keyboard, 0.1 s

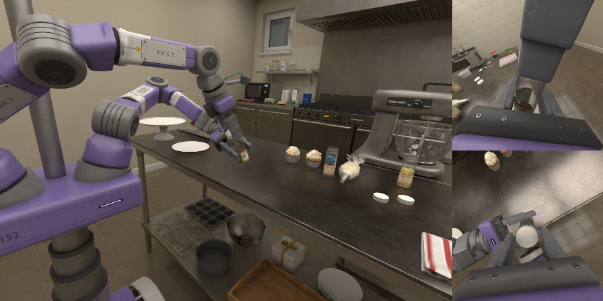R 23 148 669, 37 87 33, 43 16 -89, 55. L 58 214 679, 58 28 -76, -77 48 -41, 44. Camera 361, 1 30 95, 100 -3 0

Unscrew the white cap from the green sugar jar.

R> i1 e1 j1 L> x10
